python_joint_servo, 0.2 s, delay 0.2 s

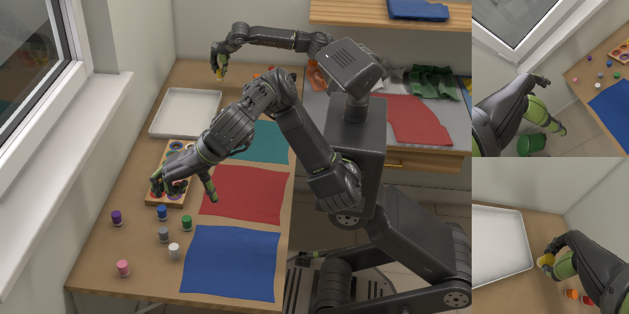R joints 105 70 -97 82 -115 74 -128, 546 -522 119, 1 -1 -100, 79 -61 1, 21, tips 15 27 124, 24 63 125, 7 64 125, -10 42 56, -22 42 51. L joints 147 -5 86 82 -109 -98 -79, 349 474 393, 0 0 -100, -100 0 0, 96, tips 15 12 123, 23 -106 124, 6 -106 125, -10 -40 66, -22 -39 60. Torso joints 220. Base. Camera 52 1250 1141, 19 -76 -62, -97 -23 -1
right.servo_j([1.840, 1.221, -1.690, 1.437, -2.006, 1.287, -2.234])
right.gripper.move(0.021)
right.move_thumb(0.015, 0.027, 0.124)
right.move_index(0.024, 0.063, 0.125)
right.move_middle(0.007, 0.064, 0.125)
right.move_ring(-0.010, 0.042, 0.056)
right.move_little(-0.022, 0.042, 0.051)
left.servo_j([2.559, -0.090, 1.497, 1.429, -1.897, -1.717, -1.374])
left.gripper.move(0.096)
left.move_thumb(0.015, 0.012, 0.123)
left.move_index(0.023, -0.106, 0.124)
left.move_middle(0.006, -0.106, 0.125)
left.move_ring(-0.010, -0.040, 0.066)
left.move_little(-0.022, -0.039, 0.060)
torso.move(0.220)
base.move(0.000, 0.000, 0.000)

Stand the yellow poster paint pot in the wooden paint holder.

right.servo_j([1.814, 1.144, -1.659, 1.591, -1.999, 1.304, -2.177])
right.gripper.move(0.007)
right.move_thumb(0.018, 0.042, 0.120)
right.move_index(0.023, 0.055, 0.123)
right.move_middle(0.006, 0.058, 0.123)
right.move_ring(-0.011, 0.042, 0.056)
right.move_little(-0.021, 0.041, 0.051)
left.move_little(-0.021, -0.039, 0.060)
